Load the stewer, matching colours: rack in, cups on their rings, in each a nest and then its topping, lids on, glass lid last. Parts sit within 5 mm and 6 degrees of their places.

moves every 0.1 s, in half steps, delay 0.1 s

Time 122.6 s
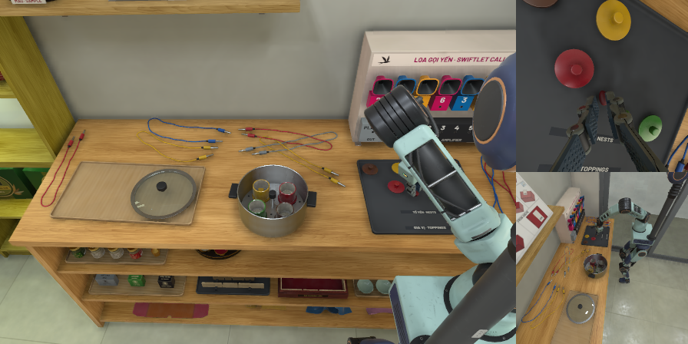C548 R622742449527595519577467555014e562615386

R409456499491480504500
R401458497491478504500
R396464497491476504500e472488448
R396468497491476504500e476494454
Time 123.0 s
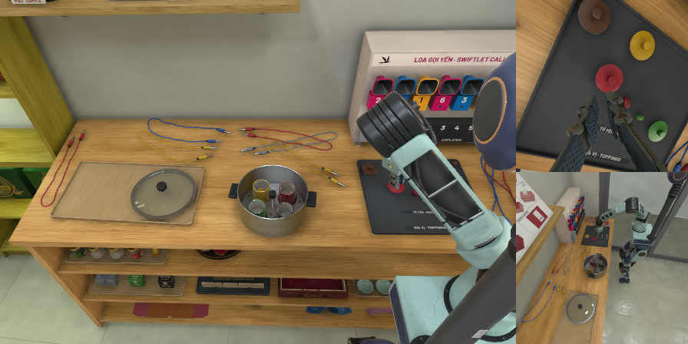C548 R603732448521596517570473566014e556611375

R395468499491478504500e484492461
R394468498492478507500e490490466
R396468497492478507500e491492473
R395470499490476506500e493496479
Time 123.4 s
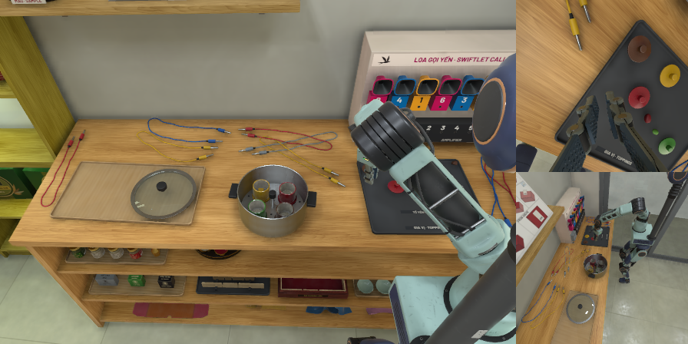C548 R581725447515598514559479578014e552609365

R394472498490476506500e494498486
R392476497490476506500e494502490
R394480498492476507500e491508496
R393486500492478507500
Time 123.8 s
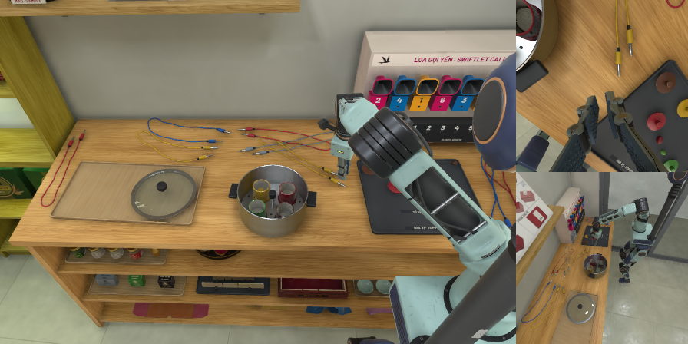C548 R558718447509599509544487589014e550609361

R391492499493478505500
R394498498493476505500
R396504497492478507500e487528518
R405510497492480507500e483536521
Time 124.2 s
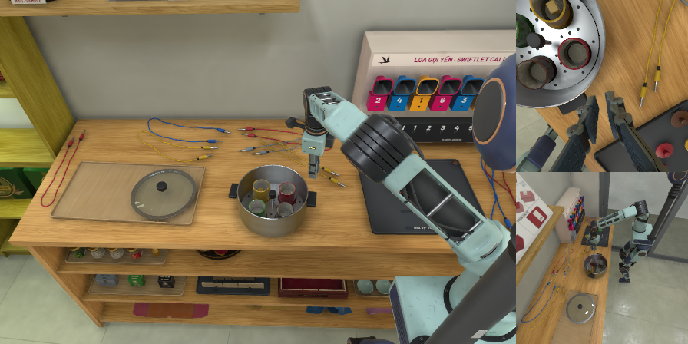C548 R534716446505600505528494596014e547613363

R428512497493484505500
R451508500496490504500
R477504502
R493502501501498503500
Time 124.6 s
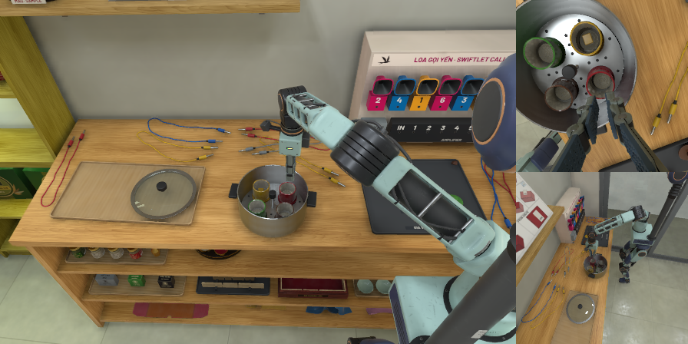C548 R518718445501600500517500599014e544619367

hold
hold
R521500499501504498515
R545500500504508497500
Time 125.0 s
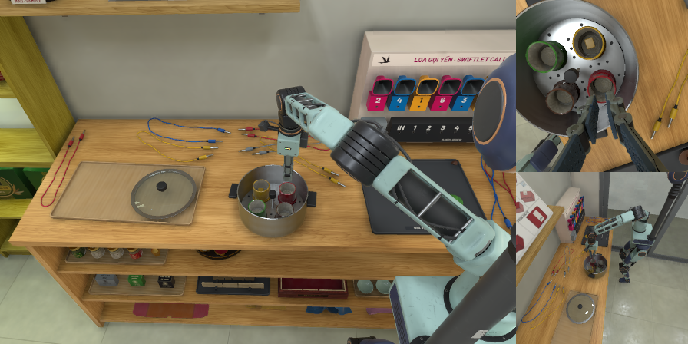C548 R517719446500600500516500599014e544619367

R573498501506514496500
R594500500509518496500e511470479
R606502502509520496500e512472481
R609506501507522495500e513474487
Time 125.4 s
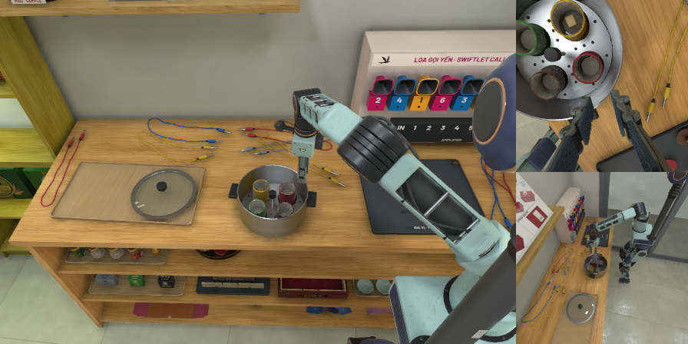C548 R532719446503600504526495597029e547614363

R611508502507522495500e513478493
R611512502510522494500e512484495
R612514500510522494500e512488499
R610516499508522493500
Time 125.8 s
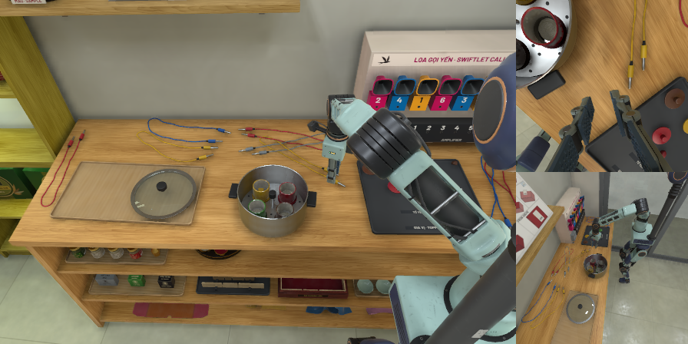C548 R556721446507599510541488591029e550609362

R609518501508522493500
R609522501508522493500e511500519
R609524501510522494500e508504524
R609524501510522494500
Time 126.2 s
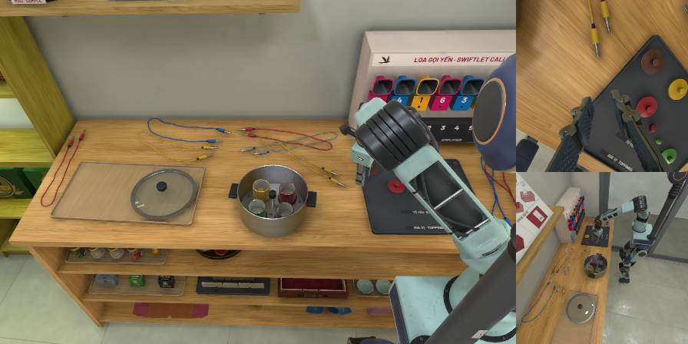C548 R579725446513598515554481582029e553607365

R611524502508522493500
R609524501508520493500e521508539
R603524500510520494500
R594522500509520496500
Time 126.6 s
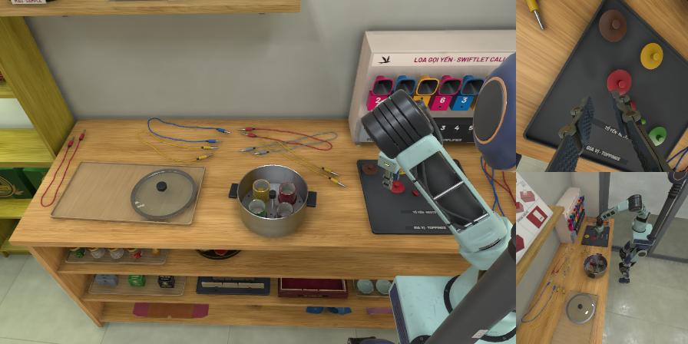C548 R603730447520596519566473570029e557608373

R574516499507516495500
R549510500504510496500
R522504500
R509502500
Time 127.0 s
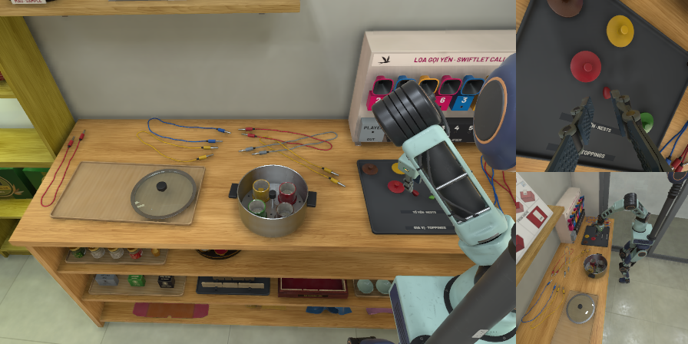C548 R619734447525595521572467561029e563608380

hold
hold
R511518505e502514519
R521538511e513522536
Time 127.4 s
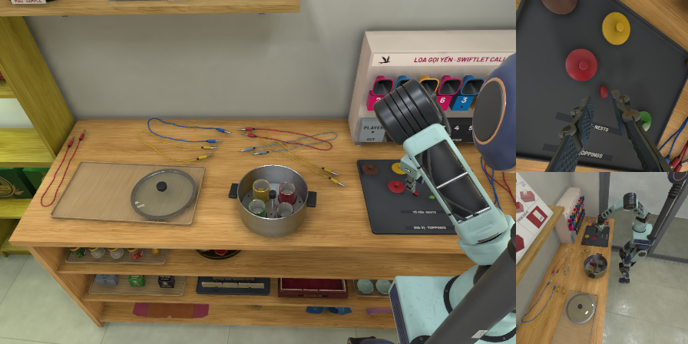C548 R620734447525594521572467561029e564608380

R521548511e521522542
R517544506e522518536
R508534502500500500500e518512527
R502524501
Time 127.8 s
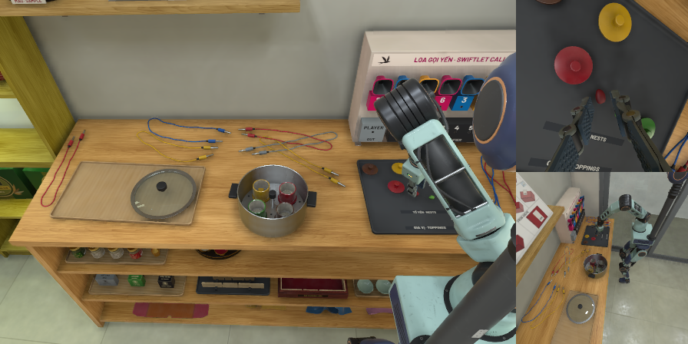C548 R624743449525594521572467561029e567613388

R500512500
hold
hold
hold
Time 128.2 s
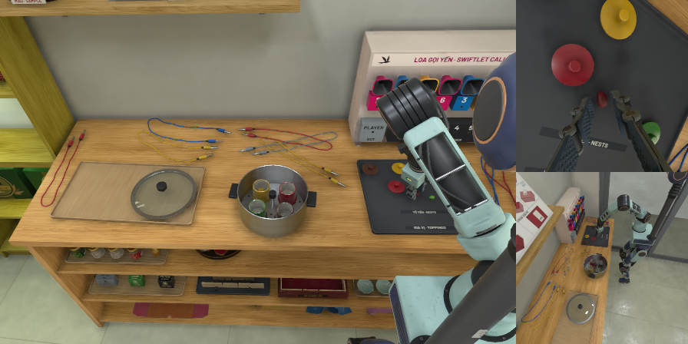C548 R625746449525594521572467561029e568614391

R500500500500500500485
hold
hold
hold
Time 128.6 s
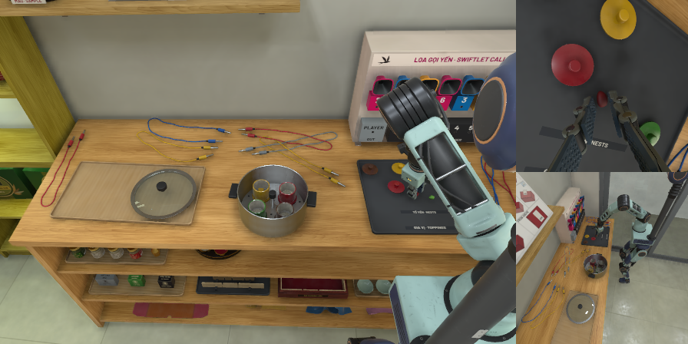C548 R625746449525594521572467561018e569614391

hold
hold
R500500500500500500503
hold
hold
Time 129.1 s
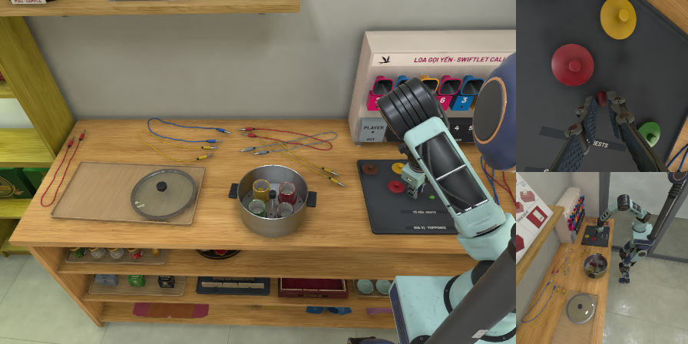C548 R625746449525594521572467561020e569614391

R499498502
hold
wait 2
R500500500500500500495
hold
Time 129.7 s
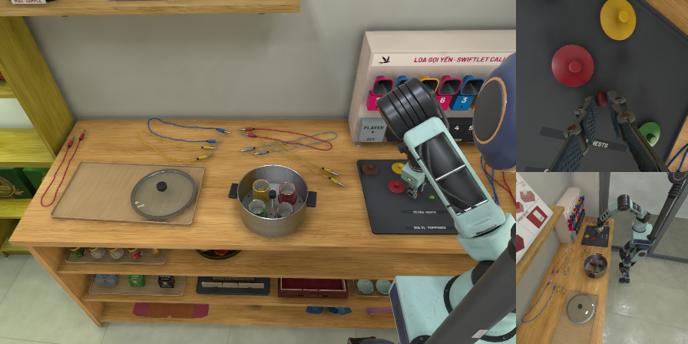C548 R625746449525594521572467561020e568614391

hold
hold
hold
hold
R501480498
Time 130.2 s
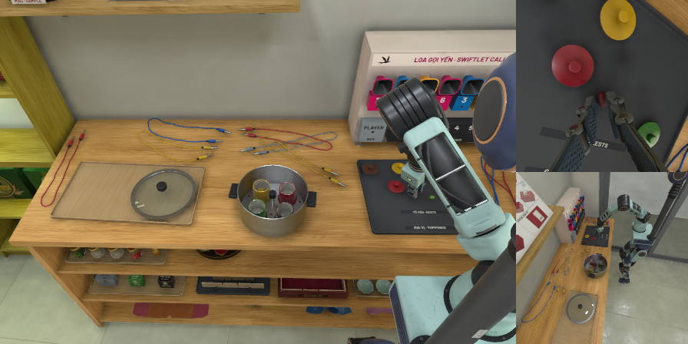C548 R625746449525594521572467561016e568614391

R501458498
R498452499
R500460500
R500476500
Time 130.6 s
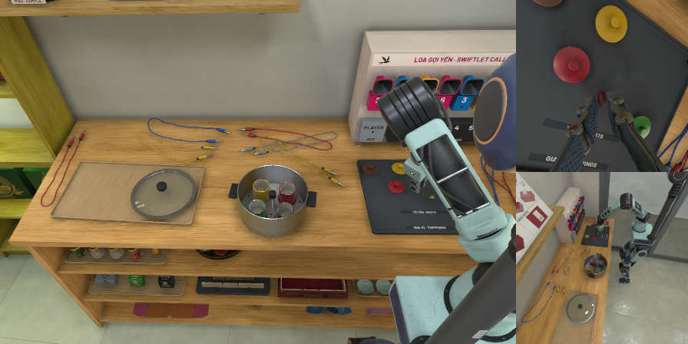C548 R624738449525594521572467561016e567610386

R500492500
hold
hold
R482496500497498501500
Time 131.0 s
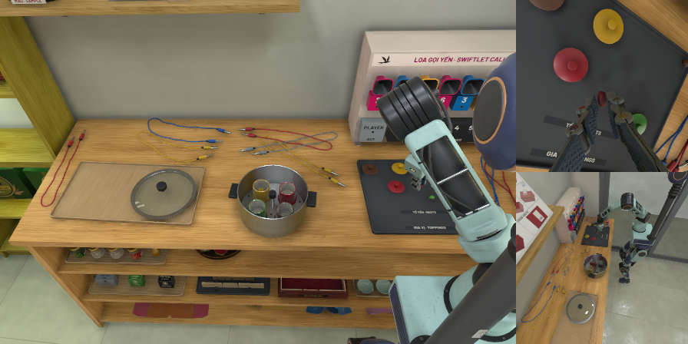C548 R625736449525594521572467561016e566609385

R460490500496492503500
R434482498496488503500e470496465
R416476498494484504500e462498456
R403474498491482504500e465496454
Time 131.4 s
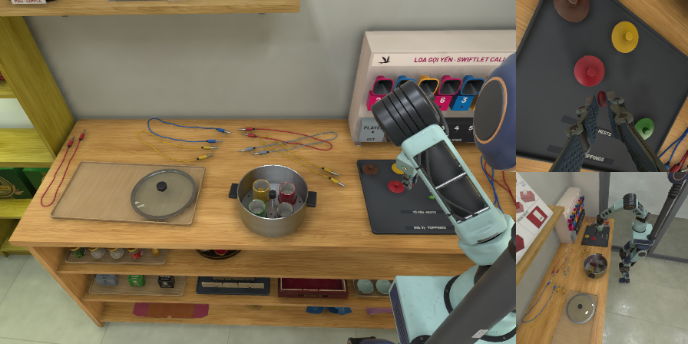C548 R614733449522595520569470566016e563608380

R400472499491482504500e471494454
R398472498493480505500e474494458
R396472497493480505500e479494462
R398474498491480504500e483496467
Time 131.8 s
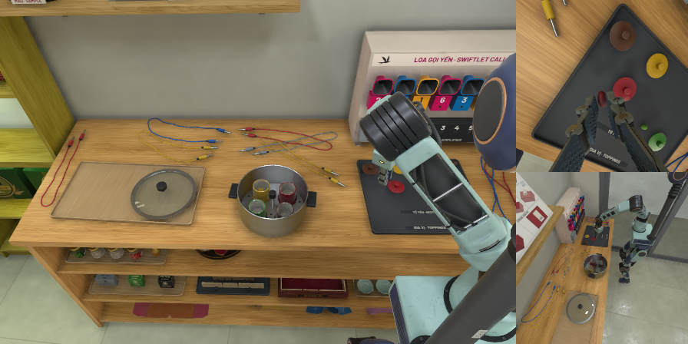C548 R592727448517597517559476577016e556607370

R398474498491480504500e487498473
R398474498490480506500e489500477
R398474498492480507500e491500482
R398476498493482505500e491504487
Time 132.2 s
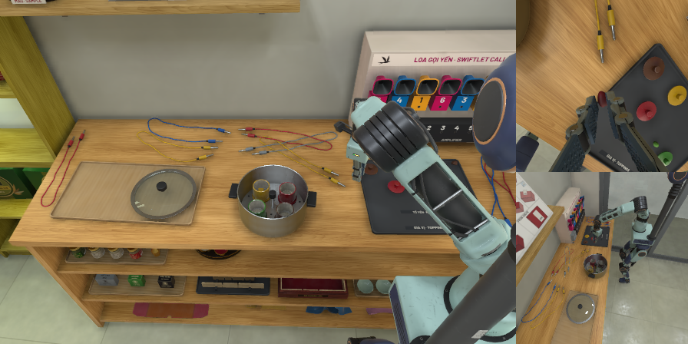C548 R570721447511599512548484586016e552607364

R396480497493482505500e490508493
R394486496490480506500e487514500
R396490497490480506500e486518506
R394494498492480507500e487520509
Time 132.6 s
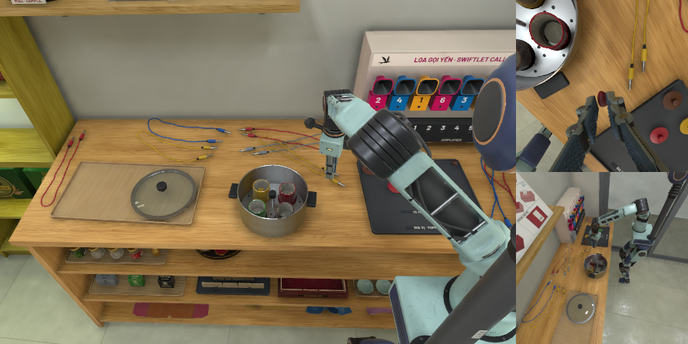C548 R548717446506600507535491593016e550609362

R394500498493480505500e487526513
R400506499493482505500e487530518
R411510500493484505500e486532520
R431510499496486504500e489528517
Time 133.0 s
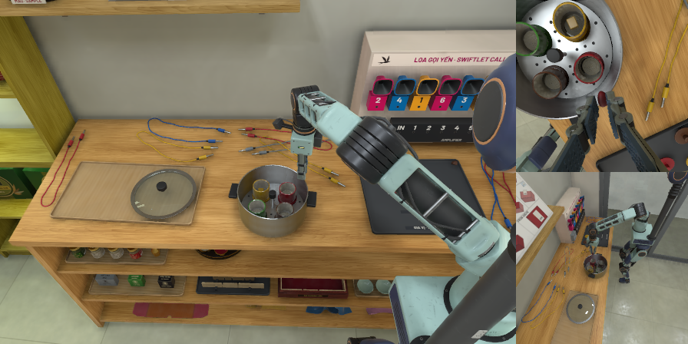C548 R526717446503600502522497598016e546615364

R453508499496490504500e494520513
R479504498498496504500e499508506
R493502501
hold
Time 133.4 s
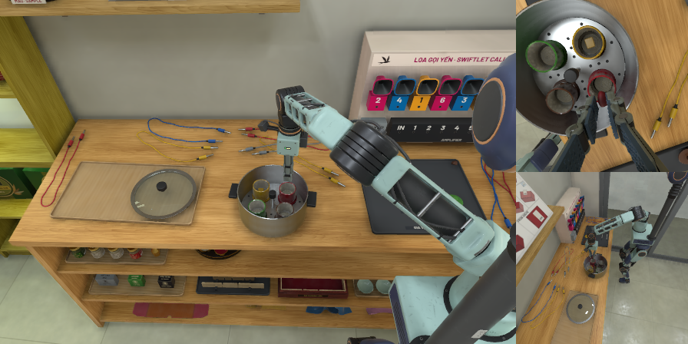C548 R517719446501600500516500599016e544620367

hold
R500516500
R500536500
R500554500
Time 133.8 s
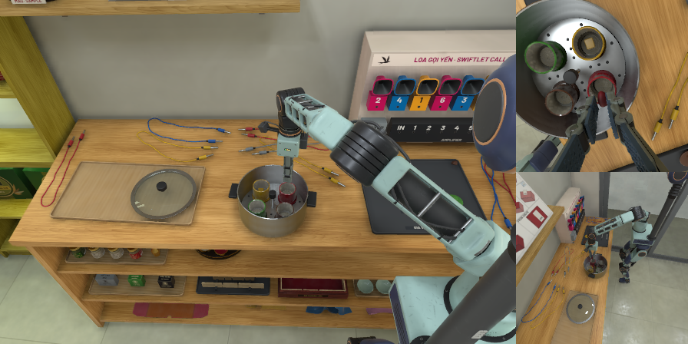C548 R517721446500600500516500599016e544620367

R499556502
R500546500
R500532500
R500522500
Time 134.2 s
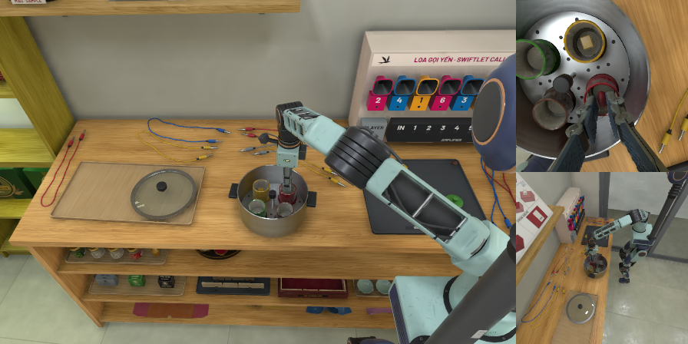C548 R517732446500600500517500599016e543625370

R500518500e492512498
R500516500
R500516500
hold
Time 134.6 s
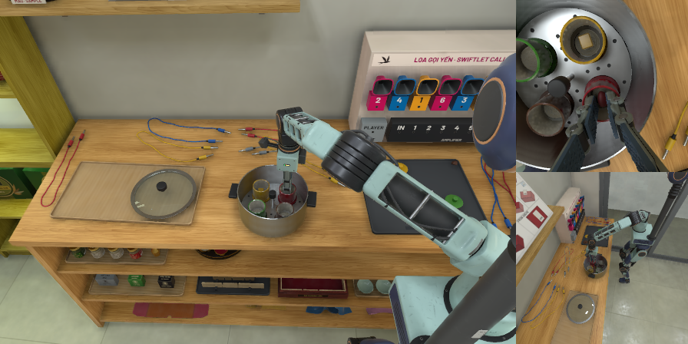C548 R517736446500600500517500599016e541627370

hold
hold
hold
R500500500500500500503
hold
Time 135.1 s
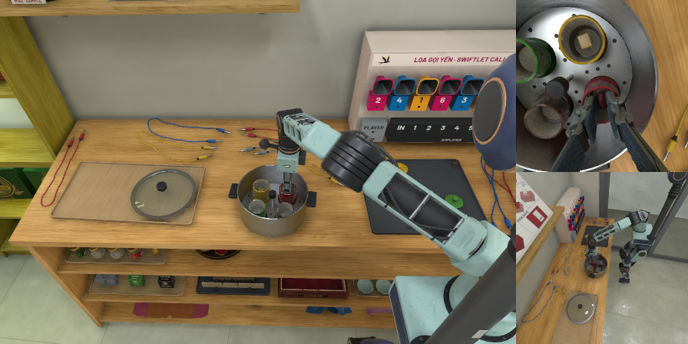C548 R517736446500600500517500599016e541628370

hold
hold
hold
hold
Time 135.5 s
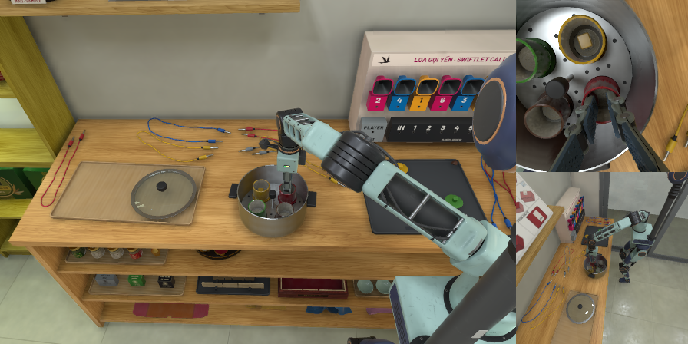C548 R517736446500600500517500599018e541628370

R500488500500500500494
R500474500
R500462500
R497456501
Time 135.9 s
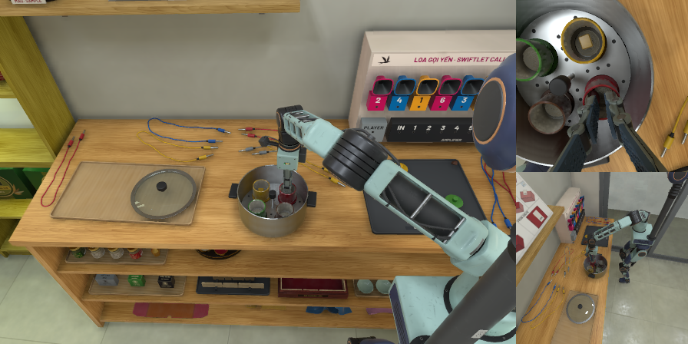C548 R517733446500600500517500599012e542626370

R485452508
R473452513
R472464515
R476480513500500500503
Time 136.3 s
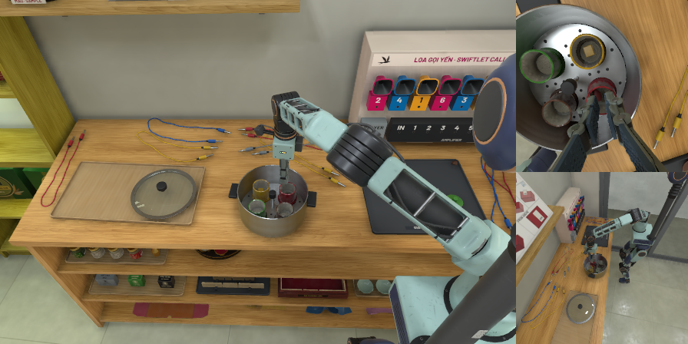C548 R513723448500600500516500599012e543624370

R486492506
R495498502
hold
hold
hold
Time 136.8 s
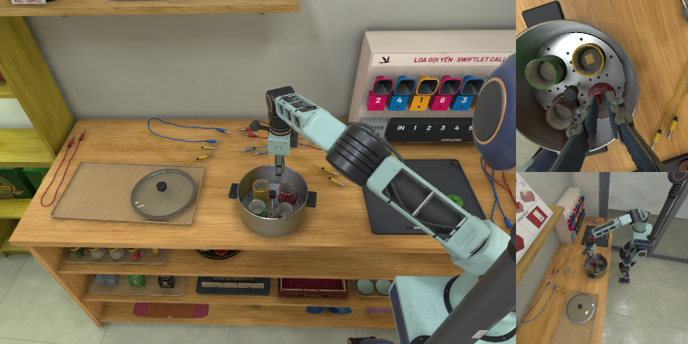C548 R511721449500600500517500599015e543625371

hold
R500500500500500500485
hold
hold
hold
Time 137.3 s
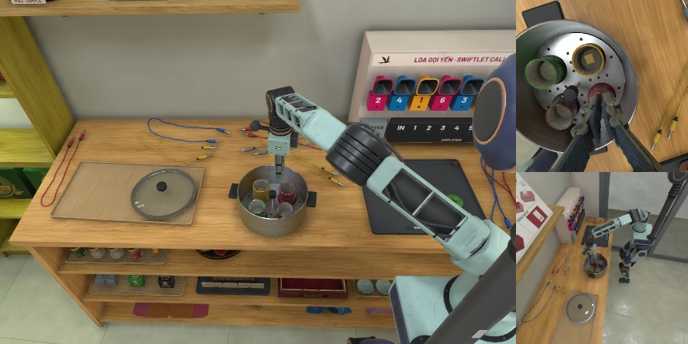C548 R511721449500600500517500599000e543625371

hold
hold
R509504496e496500491
R523512485
